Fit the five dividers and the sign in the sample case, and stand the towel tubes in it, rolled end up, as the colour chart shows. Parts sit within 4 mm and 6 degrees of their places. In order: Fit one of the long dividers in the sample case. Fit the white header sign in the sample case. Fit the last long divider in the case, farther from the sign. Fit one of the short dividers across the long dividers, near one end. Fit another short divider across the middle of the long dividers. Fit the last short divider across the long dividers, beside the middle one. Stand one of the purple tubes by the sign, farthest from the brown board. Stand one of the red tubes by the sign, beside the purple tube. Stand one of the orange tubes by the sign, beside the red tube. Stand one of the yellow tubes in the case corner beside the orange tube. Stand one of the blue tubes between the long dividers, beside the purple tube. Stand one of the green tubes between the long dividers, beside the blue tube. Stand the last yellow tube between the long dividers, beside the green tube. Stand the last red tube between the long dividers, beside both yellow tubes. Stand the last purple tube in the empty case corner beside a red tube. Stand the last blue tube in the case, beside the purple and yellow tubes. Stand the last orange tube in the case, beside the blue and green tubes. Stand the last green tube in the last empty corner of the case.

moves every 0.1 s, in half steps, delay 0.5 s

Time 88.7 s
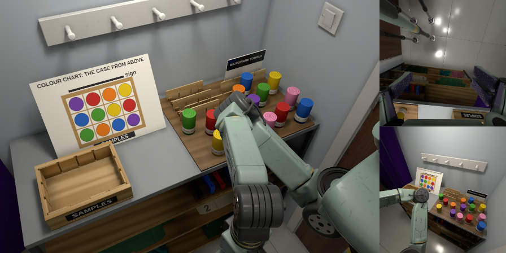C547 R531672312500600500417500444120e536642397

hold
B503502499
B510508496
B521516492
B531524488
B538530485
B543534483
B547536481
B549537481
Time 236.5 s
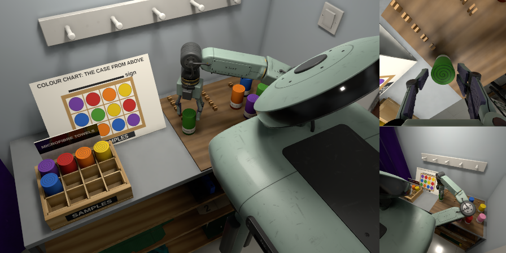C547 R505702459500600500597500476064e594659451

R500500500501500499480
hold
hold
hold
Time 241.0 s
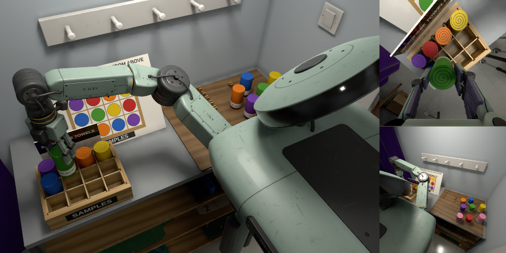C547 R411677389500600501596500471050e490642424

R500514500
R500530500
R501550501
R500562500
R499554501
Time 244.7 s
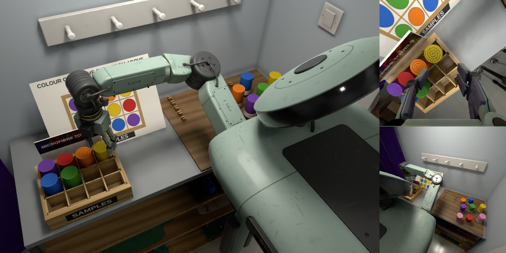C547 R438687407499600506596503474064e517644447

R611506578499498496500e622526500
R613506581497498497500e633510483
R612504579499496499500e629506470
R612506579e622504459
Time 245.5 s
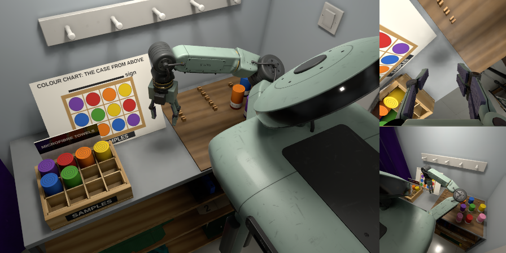C547 R487687441499600503597502477064e572653457

R612504579e566508448
R611506578499498499500e554500449
R608506578499498499500e543504458
R608506578e532498463
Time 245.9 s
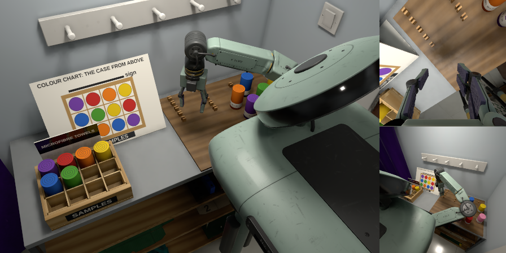C547 R511688458499600502598502480064e598654446

R608508578501498499500e524492467
R612506579501498499500e518500478
R612506579501498499500
R611508578499498499500
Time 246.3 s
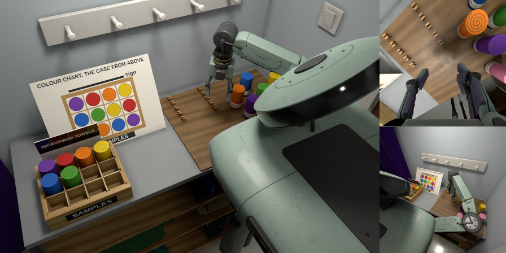C547 R536690475499600501598501482064e613655434

R609506579
R607506579501498499500
R598506570
R587506564503498497500
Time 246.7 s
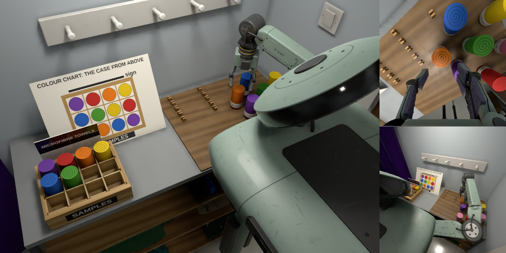C547 R560691492499600501599501484064e619655428

R566506549
R541504533500498497500
R518502516
R501500507501500499500
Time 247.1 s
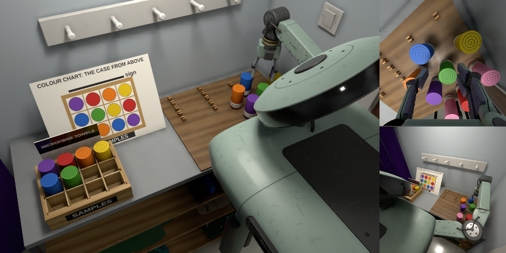C547 R584692509499600499599501485064e618658430

hold
hold
hold
hold
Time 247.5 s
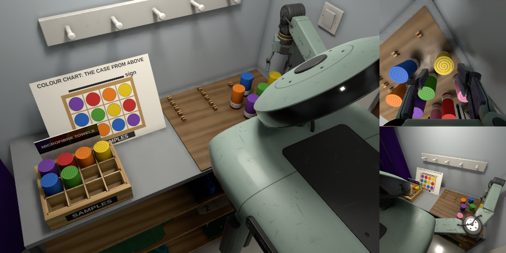C547 R599693519500600499599500486064e614659434

hold
R499512501
R499524501
R500532500
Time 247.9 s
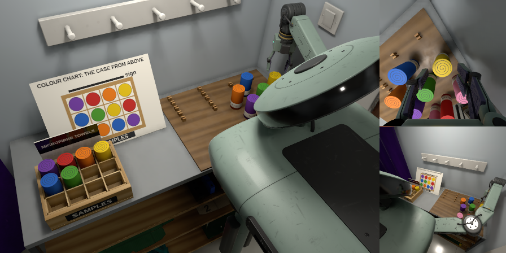C547 R600693520500600500599500486064e614659435

R500534500
R500536500
R500534500
R500530500
R500522500
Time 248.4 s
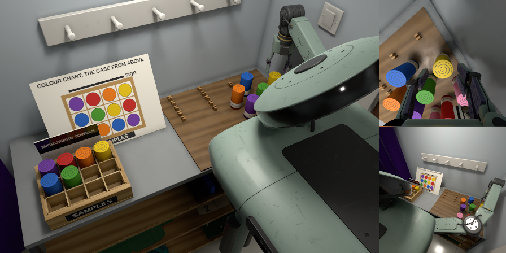C547 R599696520500600500599500486064e615660435

R500514500
hold
hold
hold
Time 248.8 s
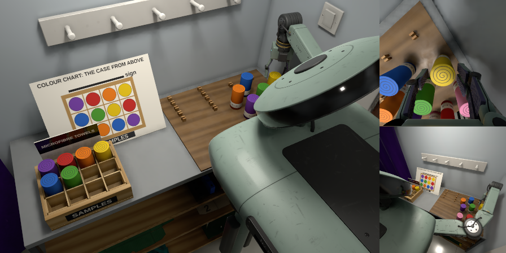C547 R600703520500600500599500486064e617664434

R500500500500500500480
hold
hold
hold
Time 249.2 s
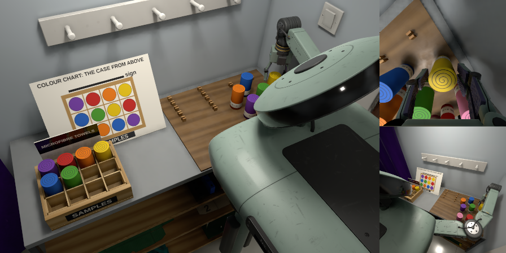C547 R600706520500600500599500486064e617666434

hold
hold
R500492500500500500492
R500480500
R500462500
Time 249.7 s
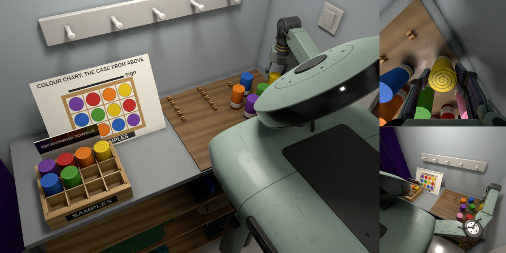C547 R600706520500600500599500486051e617666434

R500444500
R485424498501500499500
R456406494504500499500
R430404482504502499500
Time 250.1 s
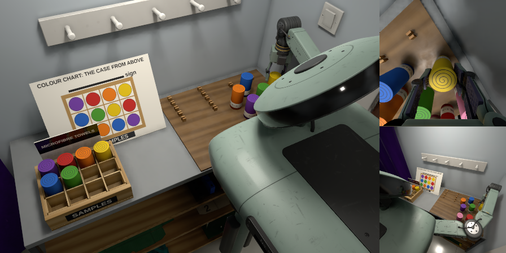C547 R600706520500600500599500486050e617665434

R411408470504502499500
R399428454504502499500
R391448439501502499500
R392466431500502500500e496480490
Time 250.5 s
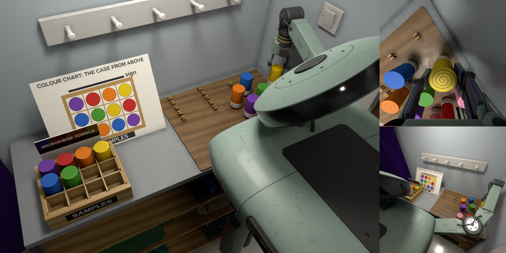C547 R598694520500600500599500486050e614659435

R389478425499504501500
R389488419e494490500
R392496420497502503500e490498509
R391500418497502503500
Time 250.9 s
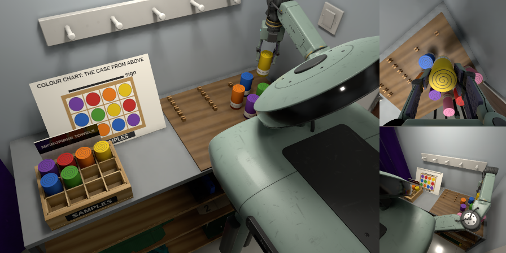C547 R580675513502600505599499485050e610649433

R392502420497504503500
R394502418497504503500e471492521
R391504415497502503500
R392506417496502501500
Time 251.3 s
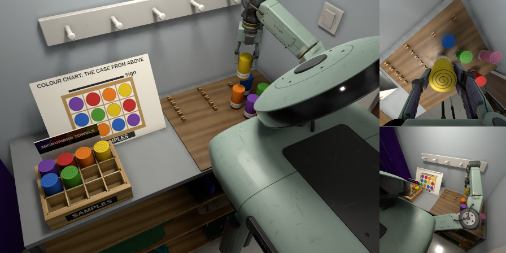C547 R556670497503600505598498483050e609644432

R392504417496504501500e443484530
R388506415497504503500e436498542
R391506418e425504546
R392506417497502503500e416502544
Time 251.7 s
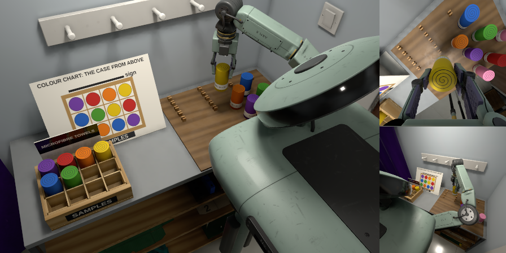C547 R533669479502600504598499480050e604642434

R390506414497504503500e401510549
R394506418e398502536
R394506418497502503500e387506530
R392506417e380508522
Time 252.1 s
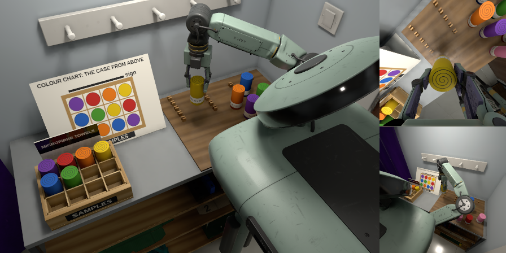C547 R509671461502600503598499478050e592638441

R389508417499504501500e370512515
R392506417e376502497
R392506417500502503500e372512489
R394508418500502503500e376512480
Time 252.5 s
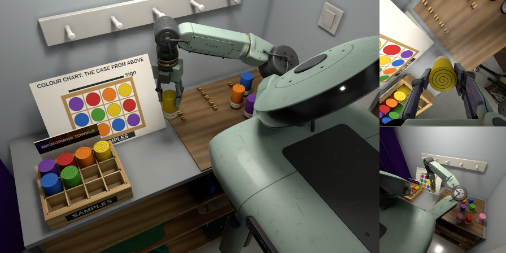C547 R486672443501600502597499476050e570638450

R393510421499502501500e384500464
R393510421500502503500e392496452
R395510423500502503500
R411512438500502503500
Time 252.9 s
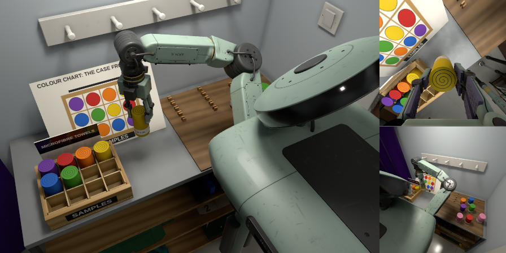C547 R462673424502600500597498474050e543639452

R440512460
R467508481498502504500
R486504496
hold
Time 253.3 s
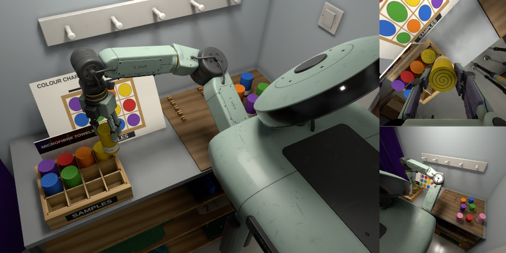C547 R439675406502600500596499472050e516640444

hold
hold
hold
hold
